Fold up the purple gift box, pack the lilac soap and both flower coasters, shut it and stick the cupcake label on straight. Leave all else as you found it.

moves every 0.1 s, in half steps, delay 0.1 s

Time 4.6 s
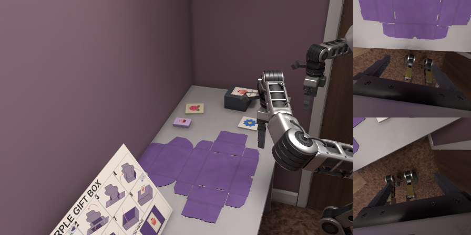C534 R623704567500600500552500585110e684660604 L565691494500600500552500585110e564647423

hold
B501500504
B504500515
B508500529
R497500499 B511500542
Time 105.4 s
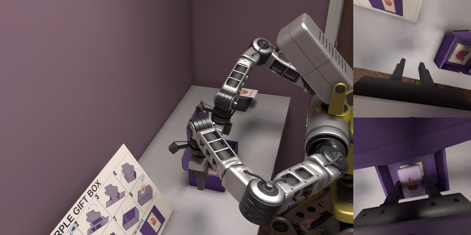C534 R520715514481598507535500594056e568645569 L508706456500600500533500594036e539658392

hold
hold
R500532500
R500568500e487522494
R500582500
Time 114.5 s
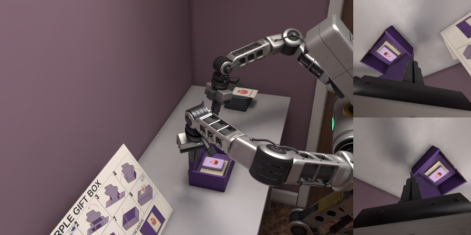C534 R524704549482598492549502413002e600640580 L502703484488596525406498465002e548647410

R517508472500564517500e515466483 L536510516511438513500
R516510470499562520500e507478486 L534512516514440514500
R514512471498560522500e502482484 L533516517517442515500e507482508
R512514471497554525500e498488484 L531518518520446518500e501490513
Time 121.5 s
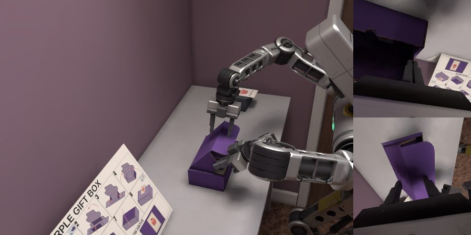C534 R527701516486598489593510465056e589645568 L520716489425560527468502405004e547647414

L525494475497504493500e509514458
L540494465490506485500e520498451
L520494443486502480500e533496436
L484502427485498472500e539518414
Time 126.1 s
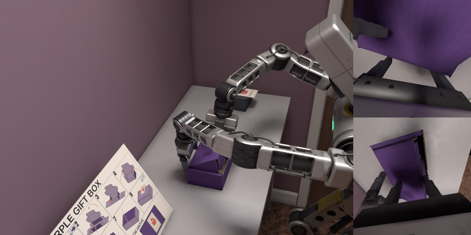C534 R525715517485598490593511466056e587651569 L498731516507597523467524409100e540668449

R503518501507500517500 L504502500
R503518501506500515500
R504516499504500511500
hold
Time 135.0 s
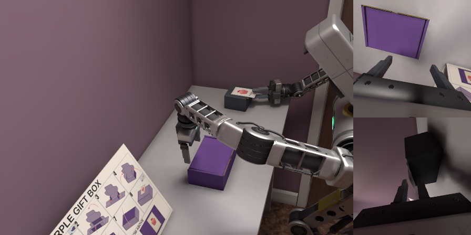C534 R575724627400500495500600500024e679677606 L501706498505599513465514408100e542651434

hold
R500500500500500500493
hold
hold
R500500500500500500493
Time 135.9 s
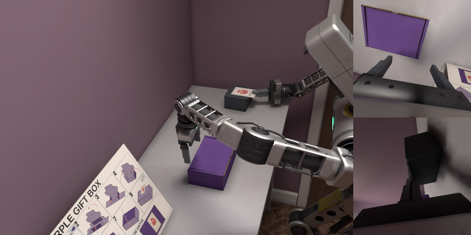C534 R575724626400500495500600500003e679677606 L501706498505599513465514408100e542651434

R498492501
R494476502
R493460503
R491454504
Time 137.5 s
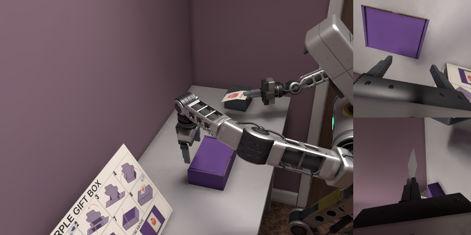C534 R559706591401507492508600497000e681679605 L501705498505599513465514408100e542651434

R467500416498498494500
R463502405497498493500
R458502394499498492500
R458504388499498492500
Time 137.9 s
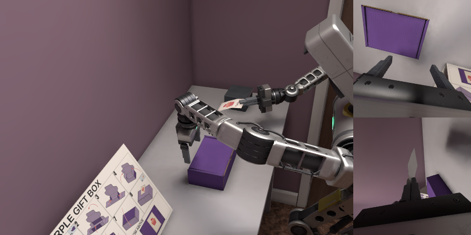C534 R552706575401510490511599495000e667679610 L501706498505599513465514408100e542651434

R457502386497498493500e352498501
R456502384497498493500e341494483
R456500384497498493500e335480464
R456500384497498493500e336460440
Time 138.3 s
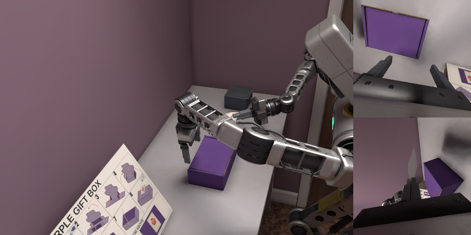C534 R541706547402517488518598493000e635679611 L501705498505599513465514408100e542651434

R456500382497498493500e347452423
R461500397497498493500e380458419
R474500429e426478439
R486500460499498498500e463490465
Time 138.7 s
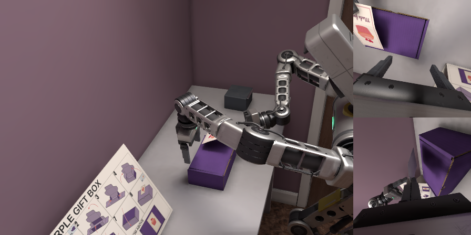C534 R532706522403522486523597491000e603670596 L501706498505599513465514407100e542651434

R493500483e487500488
Re497498497
hold
R500498500
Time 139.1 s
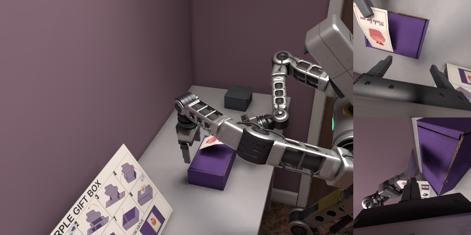C534 R530707517404523486524597491000e598669591 L501706499505599513465514408100e542651434

R502510499 L507502517496500501460
R504532500500502500500 L522508551493500503460
R503546501 L535512579489500504460
R501546502500502500500 L538512586487500505476
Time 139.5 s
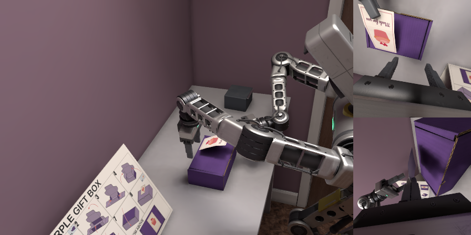C534 R530710517404523486524597491000e597671591 L503706503504599511465511407060e543651439

R500538500 L536520580489498504500
R500530500 L532534569491498504500
R500522500 L522548551493500503500
R500512500 L512560525
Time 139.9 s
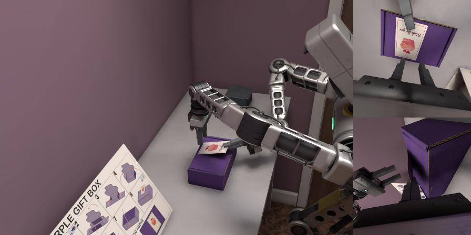C534 R530718517403523487524597491000e596677589 L511711521501600502465502406036e546653457

L502558506
L499542498
L500526500
L500520500
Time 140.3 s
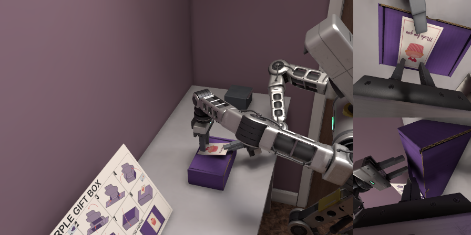C534 R530720517404523487524597491000e596678589 L512722524500600500465500406036e546659461

L500516500
hold
hold
R500500500500500500512
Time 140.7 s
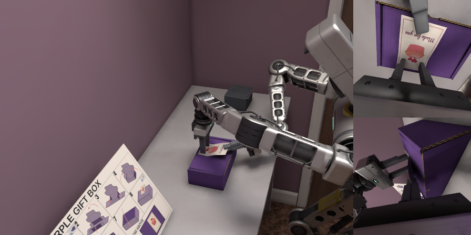C534 R530720517404523487524597491000e596678589 L512725524500600500465500406036e545660461

hold
hold
R500500500
R510498503
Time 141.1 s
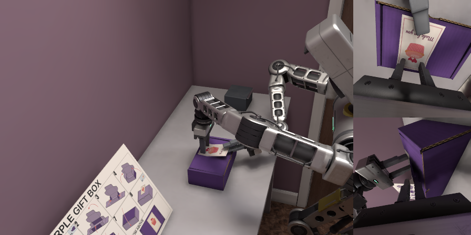C534 R530720517403523487524597491012e596678589 L512725524500600500465500406036e545660461

R531492507
R545484527 L497512499
R538476563
R524474587 L499506498
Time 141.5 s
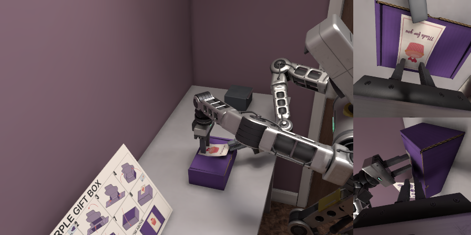C534 R535718519404523487524597491012e599677593 L513725524500600500465500406036e545660461

R517472598 L503494497
R516470601 L518486491
R519468602 L547488482e497464465
R518472590 L553502481
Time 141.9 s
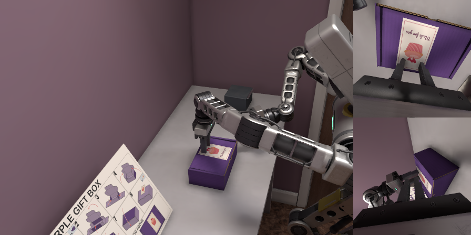C534 R540712538404523487524597491012e624671607 L513724524500600500465500406036e545658459

R512482562 L530518488
R505492535 L506522498
R501496514 L497514499
L500506500
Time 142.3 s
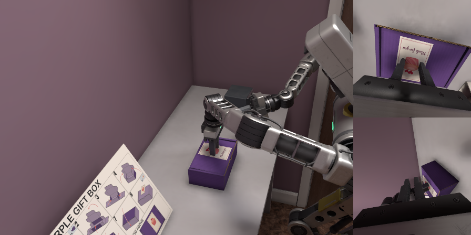C534 R544707554404523487524597491012e643670612 L521725521500600500465500406036e545654454

L504494499
L520486492
L547488482
L551502482
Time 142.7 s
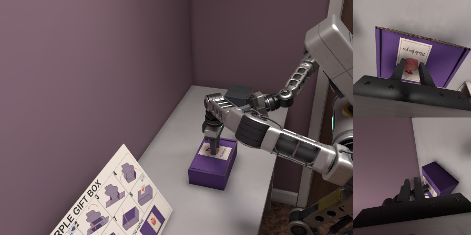C534 R544707556404523487524597491012e644670612 L523724520500600500465500406036e545653453

L529518491
L507522497
L500514500
L500512500
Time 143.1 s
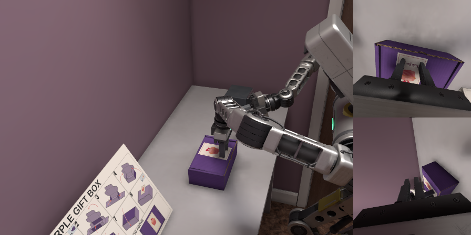C534 R544707555403523487524597491012e644670612 L530725517500600501465500406036e544651449

hold
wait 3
R496502501
hold
hold
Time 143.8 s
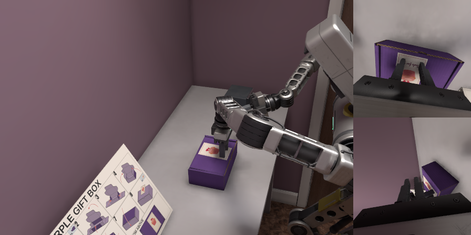C534 R544707555403523487524597491012e644670612 L530725517499600500465500406036e544651449

hold
R500500500500500500540 L499470498499500498540
R498500501500500500540 L497430493499500498540
R500500500500500500540 L489414472502500499533
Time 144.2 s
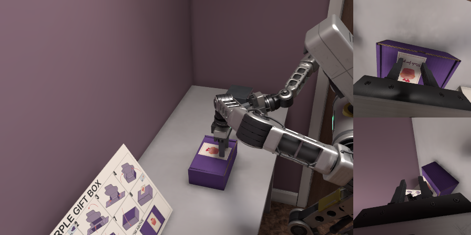C534 R543707556404523487524597491048e644670612 L530721517500600500465500406063e545650449

R500500500500500500528 L482428445
L476446423
R500500500 L474458413e508476424
L474462411
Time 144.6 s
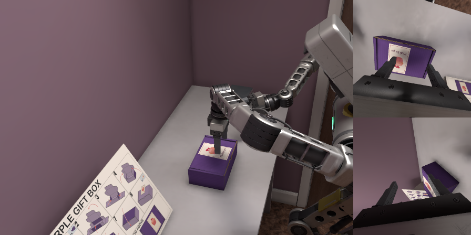C534 R543707556404523487524597491080e644670612 L527707506500600501465501406080e546643437

L474462411
L473464410
L475464415
L481472436
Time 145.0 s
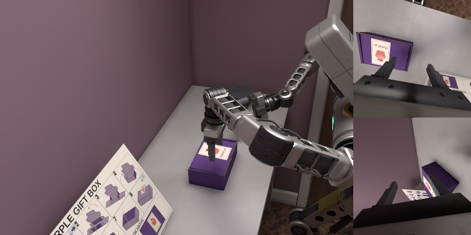C534 R543707556404523487524597491080e644670612 L520698484500600501465501406080e549640420

L486484460498500501500
L493494481
hold
hold
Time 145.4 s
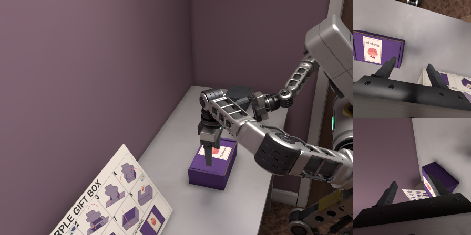C534 R543707556403523487524597491080e644670612 L517694477500600500465500406080e551640412

hold
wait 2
R502500499 L501500502
hold
hold
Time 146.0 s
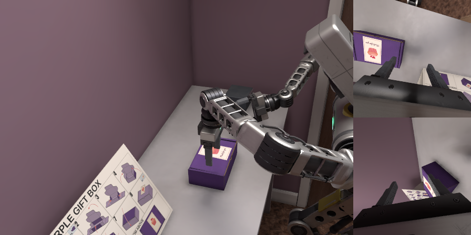C534 R543707555404523487524597491080e644670612 L518694477500600500465500406080e551640412

hold
hold
hold
hold
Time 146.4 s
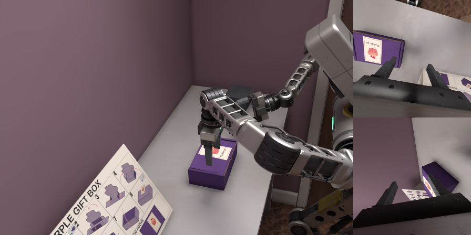C534 R544707555404523487524597491080e644670612 L518694477500600500465500406080e551640413

hold
hold
hold
hold
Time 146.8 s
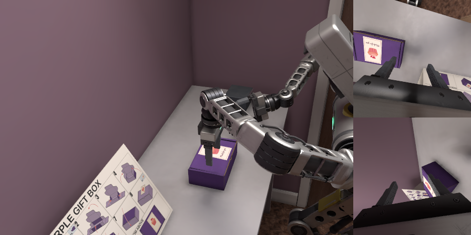C534 R544707555404523487524597491080e644670612 L518694477500600500465500406080e551640413

done
